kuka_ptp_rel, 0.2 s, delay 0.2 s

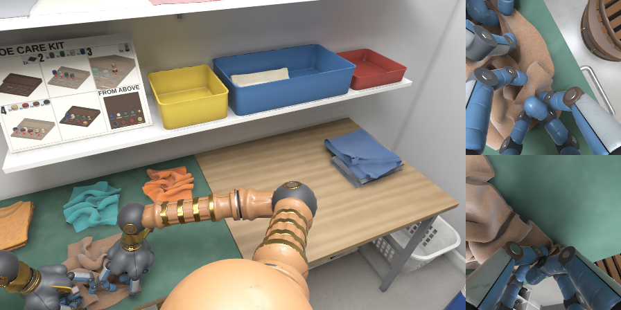R joints 46 71 -108 114 71 -69 -115, 550 -69 20, -3 24 -97, -99 -12 0, 4, tips 0 -4 175, -20 0 142, -1 20 179, -47 0 179. L joints 51 74 -113 120 64 -61 91, 544 83 20, 8 -30 -95, -97 -26 0, 4, tips 0 3 174, 47 0 179, 1 -20 179, 20 0 142. Torso joints 346. Base. Camera 1 -205 920, 72 -27 -64, -35 -94 1

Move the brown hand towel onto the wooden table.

R: PTP_REL {A1 1.11, A2 1.25, A3 1.72, A4 2.78, A5 1.07, A6 -1.70, A7 2.96}
R: GRIP(0.0)
L: PTP_REL {A1 -0.67, A2 2.83, A3 2.05, A4 1.13, A5 4.73, A6 -1.34, A7 -4.86}
L: GRIP(0.0)
